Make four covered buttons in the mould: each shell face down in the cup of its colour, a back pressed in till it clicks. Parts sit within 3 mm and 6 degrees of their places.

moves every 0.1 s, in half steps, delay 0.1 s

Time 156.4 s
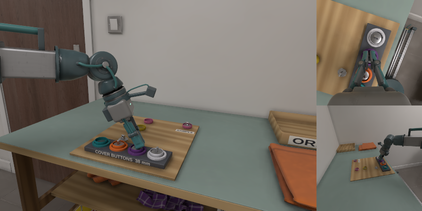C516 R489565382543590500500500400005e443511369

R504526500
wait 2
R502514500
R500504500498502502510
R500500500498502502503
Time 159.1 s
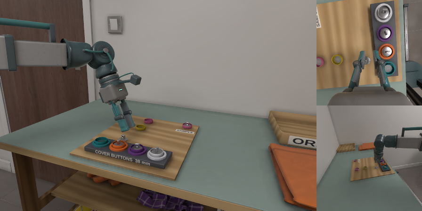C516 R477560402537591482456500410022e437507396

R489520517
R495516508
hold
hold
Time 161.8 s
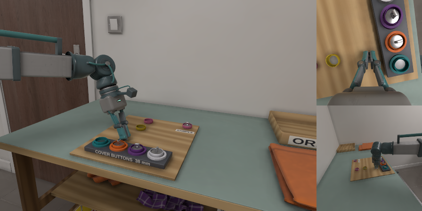C516 R474570406535591479448500415005e436516401

R498484498
R494468492500494500500
R483454481500486500500
R463446460500476500500
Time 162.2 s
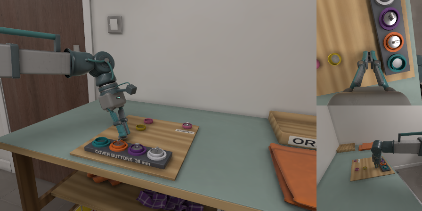C516 R474567405535591480450500414005e436513401

R446448443500470498500
R440464436500470498500
R444480441500474500500
R459496457500482500500
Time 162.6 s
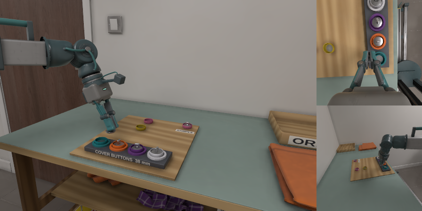C516 R465559396539591486465501406005e426506389

R474504472
R487508485
hold
hold
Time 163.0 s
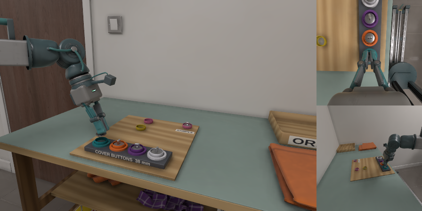C516 R460559391539591488470501404005e419506382

hold
R500510502
R500520502
R500526502
R500524502
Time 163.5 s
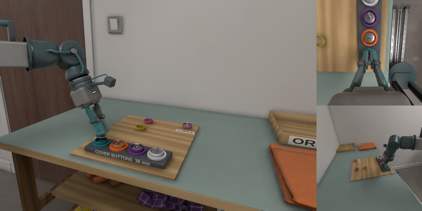C516 R460561391539591488470500404005e419507382

R500520500
R500518500
R500516500
R502516500
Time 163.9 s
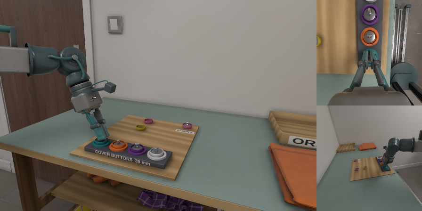C516 R460565391539591488470500405005e419511382

R502520500500500502500
R502524500
R502526500
R502526500
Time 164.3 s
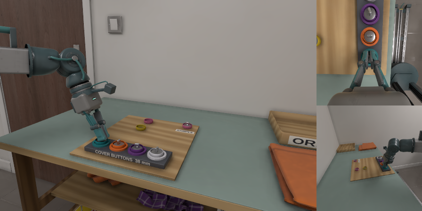C516 R461565391539591488470501404005e419511382

hold
hold
R502514500
R500502500500500502510
R500500500500500502503
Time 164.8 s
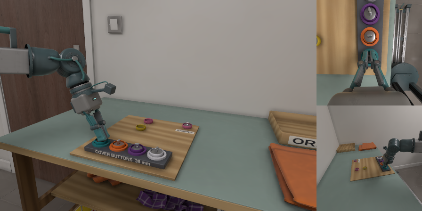C516 R461565391540591488470501404005e419511382

hold
R500496500
R500492500
R500492500
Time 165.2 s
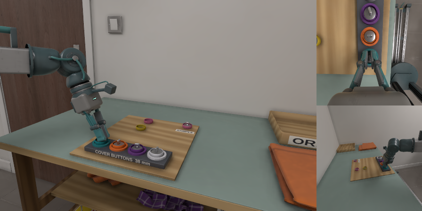C516 R461565391539591488470500404008e419511382

hold
hold
hold
R500492500500500500514
R498484500500500500532
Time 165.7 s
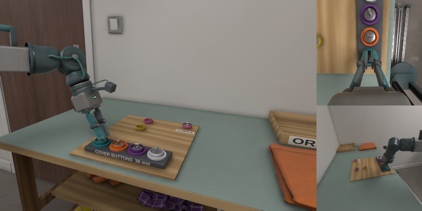C516 R460564391539591488470500404008e419510382

R494470502
R486456503500500500540
R472430508500500500540
R461408511500500500540
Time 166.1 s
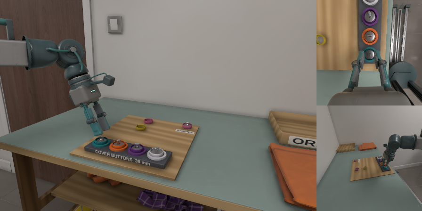C516 R459558392539591488471501404034e418506382

R455396513500500500540
R457400513500500500540
R467420510498500500527
R476442508
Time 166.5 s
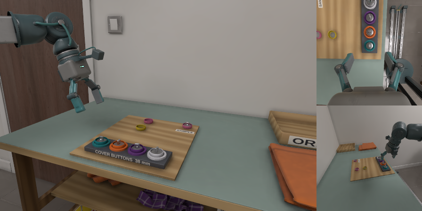C516 R452541394539591489471501404089e412493383

R486468505
R494486502500500500500
hold
hold
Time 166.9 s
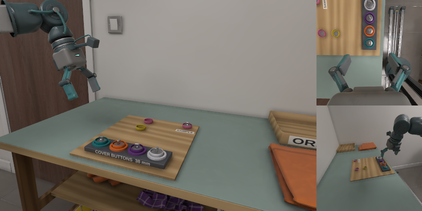C516 R449535395539591488471500404096e409486384

hold
hold
hold
hold
